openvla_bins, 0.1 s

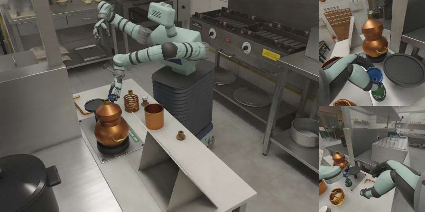R -329 -413 1675, 45 89 -4, -78 36 -51, 46, tips 13 10 105, 18 69 105, 3 68 105. L -261 -51 1545, -47 83 29, -49 -52 70, 39, tips 13 -12 105, 18 -65 105, 4 -63 105. Base. Camera 927, -3 -84 -54

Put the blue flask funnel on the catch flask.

128 128 128 128 128 128 148 128 128 128 128 128 128 128 128 128 128 130 129 128 128 128 77 128 128 128 128 128 128 128 128 128 128 128 128
